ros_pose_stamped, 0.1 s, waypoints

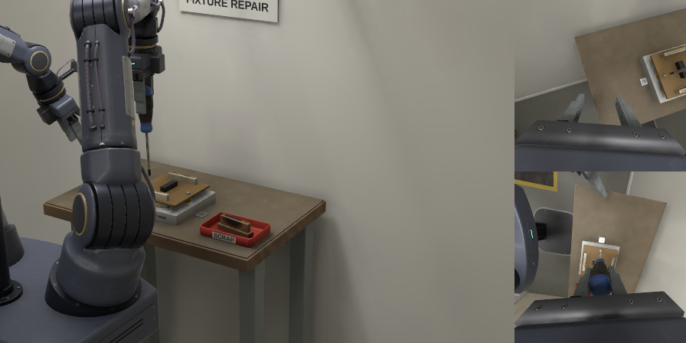R 472 56 226, 0 0 -100, 97 26 0, 29. L 462 246 119, 39 -16 -91, -37 -93 0, 58. Base. Camera -914 -1062 769, 80 48 -37, 52 -86 0
right_pose: {position: {x: 0.4723, y: 0.0562, z: 0.2264}, orientation: {x: -0.610, y: -0.792, z: -0.001, w: 0.001}}
right_gripper: {position: 0.0290}
left_pose: {position: {x: 0.4616, y: 0.2455, z: 0.1192}, orientation: {x: 0.959, y: -0.184, z: 0.213, w: 0.042}}
left_gripper: {position: 0.0583}
base: {forward: 0.0000, left: 0.0000, turn_left: 0.000}

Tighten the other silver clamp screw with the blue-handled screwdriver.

right_pose: {position: {x: 0.4719, y: 0.0567, z: 0.2237}, orientation: {x: -0.352, y: -0.936, z: 0.001, w: 0.001}}
right_gripper: {position: 0.0000}
left_pose: {position: {x: 0.4616, y: 0.2447, z: 0.1194}, orientation: {x: 0.959, y: -0.184, z: 0.213, w: 0.042}}
base: {forward: -0.0001, left: 0.0000, turn_left: 0.000}
